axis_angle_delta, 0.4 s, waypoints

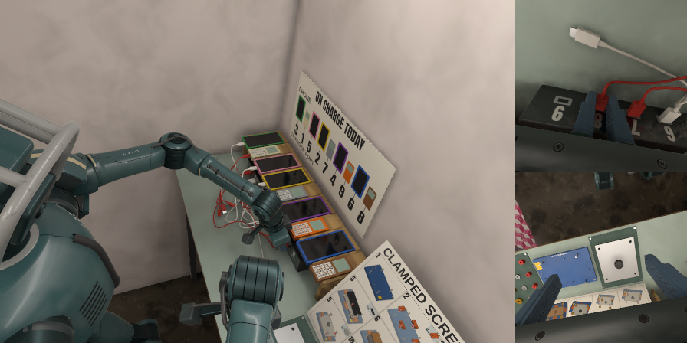R 360 -206 268, 0 0 -100, 0 100 0, 110. L 593 116 34, 33 1 -94, -1 100 1, 15. Base. Camera 257 -405 866, 30 68 -67, 94 -33 9

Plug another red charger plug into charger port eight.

right position: 0.2 0.0 -0.1; rotation: 0.07 1.00 -0.01 0.1
left position: 0.0 0.0 0.0; gripper: 2.8
base: 0.0 0.0 0.0
